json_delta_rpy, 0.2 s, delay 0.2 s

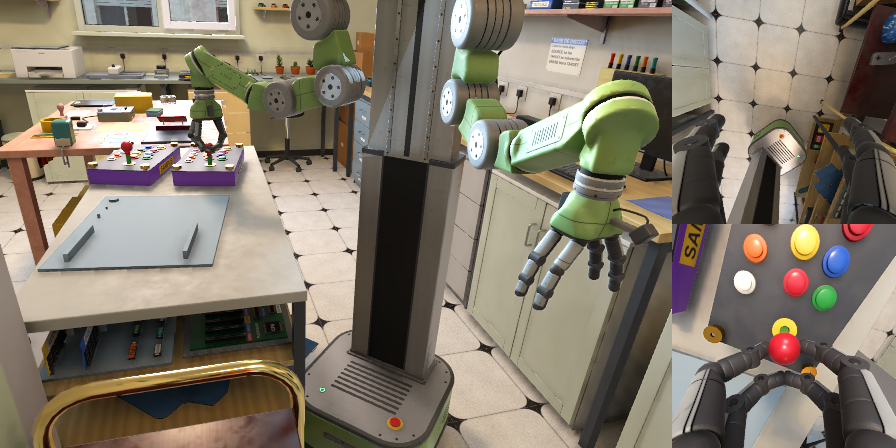R 96 -586 113, 3 6 -100, -88 47 0, 26, tips 17 -20 145, 18 22 145, -18 4 140, -18 -4 140. L 417 461 139, 0 0 -100, 79 -62 0, 126, tips 18 74 147, 18 -74 147, -18 -74 147, -18 74 147. Base. Camera 1109 442 494, -80 -45 -41, -50 86 3

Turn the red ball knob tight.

{"right": {"position": {"x": 1.9, "y": -6.9, "z": 0.0}, "rotation": {"roll": 0.2, "pitch": 0.1, "yaw": -23.7}, "grip": 0.09, "thumb": {"thumb_x": 0.1, "thumb_y": 0.3, "thumb_z": 1.1}}}
